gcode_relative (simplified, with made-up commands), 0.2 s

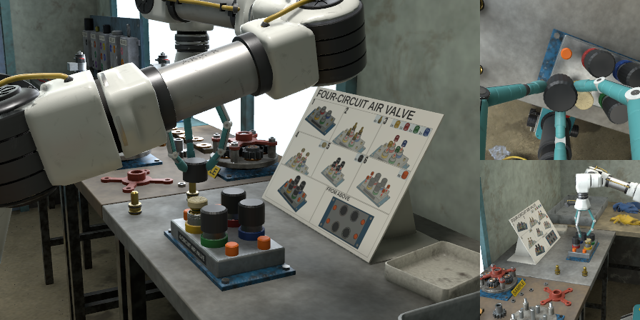R 444 101 148, 0 0 -100, -24 -97 0, 39, tips 0 -26 198, 23 14 199, -22 13 199. Camera -18 -870 433, 48 84 -25, 87 -50 0

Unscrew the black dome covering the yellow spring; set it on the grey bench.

G91 G1 X16.3 Y38.5 Z-2.9 A-0.1 B0.3 C-1.4 S24.0
M100 (index) -0.6 -1.4 0.0
